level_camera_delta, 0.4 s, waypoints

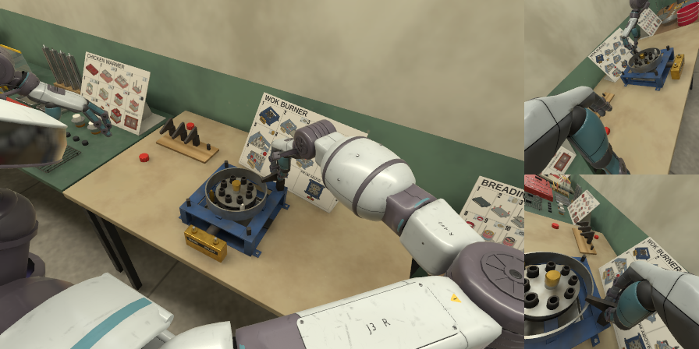R 96 617 684, -3 100 3, -30 -4 95, 5, tips 22 45 153, 33 71 154, 8 70 154. L -515 528 715, -1 100 1, -88 0 -47, 119, tips 22 13 152, 33 -129 154, 9 -127 154. Base. Camera 768, 4 68 74, 100 -6 0

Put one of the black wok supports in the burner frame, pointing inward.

R500503500500500500495t500505499i499497499m500497499 L510500511500503500492t500490502i500505501m500502500 B500500500
